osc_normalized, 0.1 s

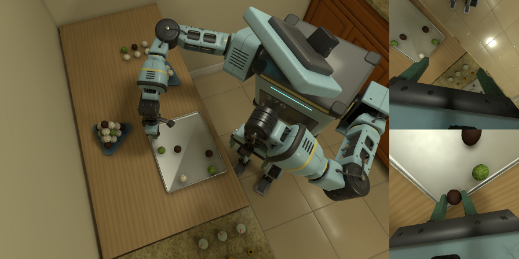R 475 -417 57, 0 -1 -100, 84 54 0, 33. L 432 -3 325, 0 0 -100, 0 100 0, 110. Base. Camera 813 77 1151, -37 -29 -88, -62 79 -1

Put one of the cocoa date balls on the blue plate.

[-0.122, -0.062, 0.032, -0.001, -0.001, -0.036, 0.44, 0.000, 0.000, 0.000, 0.000, 0.000, 0.000, -1.00, 0.000, 0.000, 0.000]
